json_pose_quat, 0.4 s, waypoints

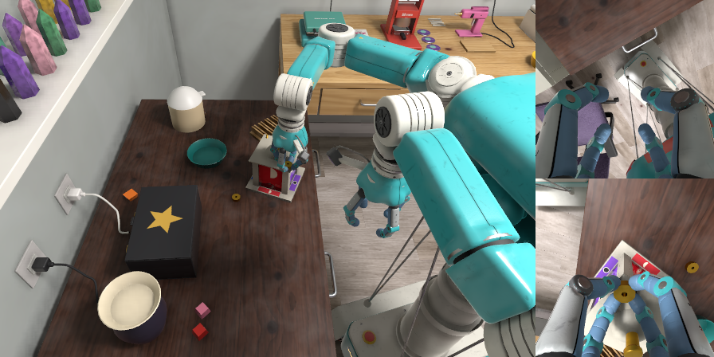R 407 -336 125, 0 -1 -100, 71 -71 1, 17, tips 0 -16 123, 15 0 123, 0 15 123, -15 0 124. L 358 -42 262, 0 1 -100, 0 -100 -1, 49, tips 0 32 123, 31 0 123, 0 -31 123, -31 0 123. Camera 650 272 775, -20 -65 -73, -96 29 1
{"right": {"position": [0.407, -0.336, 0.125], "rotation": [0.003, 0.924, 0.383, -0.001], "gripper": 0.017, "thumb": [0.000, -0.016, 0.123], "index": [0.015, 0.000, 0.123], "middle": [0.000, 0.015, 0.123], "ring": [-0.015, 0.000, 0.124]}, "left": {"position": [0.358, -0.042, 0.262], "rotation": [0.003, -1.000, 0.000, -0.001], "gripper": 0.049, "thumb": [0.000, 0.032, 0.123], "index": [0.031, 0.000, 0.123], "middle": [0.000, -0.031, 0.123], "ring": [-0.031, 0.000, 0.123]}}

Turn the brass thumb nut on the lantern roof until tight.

{"right": {"position": [0.407, -0.336, 0.127], "rotation": [0.003, 0.998, -0.059, -0.002], "gripper": 0.002, "thumb": [0.000, -0.003, 0.116], "index": [-0.004, 0.000, 0.114], "middle": [0.000, -0.003, 0.113], "ring": [0.006, 0.000, 0.112]}, "left": {"position": [0.358, -0.041, 0.262], "rotation": [0.000, -1.000, 0.000, 0.000], "gripper": 0.050, "thumb": [0.000, 0.031, 0.123], "index": [0.032, 0.000, 0.123], "middle": [0.000, -0.032, 0.123], "ring": [-0.032, 0.000, 0.123]}}
